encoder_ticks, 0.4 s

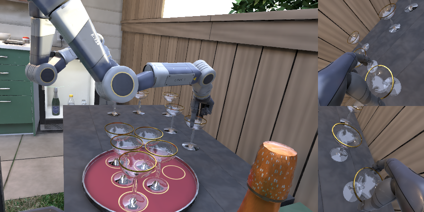R joints 7 43 -20 52 36 -63 -39, 638 -99 841, 0 0 -100, 73 69 0, 85, tips 16 -3 125, 24 98 126, 6 96 125, -10 40 64, -21 39 58. L joints 33 1 0 112 26 -87 -42, 401 306 874, 0 0 -100, -97 25 0, 96, tips 15 12 123, 24 -105 124, 7 -106 126, -10 -40 66, -22 -39 60. Torso joints 625. Base. Camera 137 -791 1141, 41 86 -30, 91 -39 13
2124,2537,1821,2640,2457,1331,1600,85,16,-3,125,24,98,126,6,96,125,-10,40,64,-21,39,58,2418,2063,2053,3324,2347,1060,1565,96,15,12,123,24,-105,124,7,-106,126,-10,-40,66,-22,-39,60,625,0,0,2048

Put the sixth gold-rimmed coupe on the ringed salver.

2166,2546,1799,2701,2498,1247,1562,69,15,10,126,23,92,127,6,88,125,-10,40,60,-20,40,54,2418,2063,2053,3325,2347,1059,1565,95,15,12,123,24,-105,124,7,-107,126,-10,-40,66,-21,-39,59,624,0,0,2048
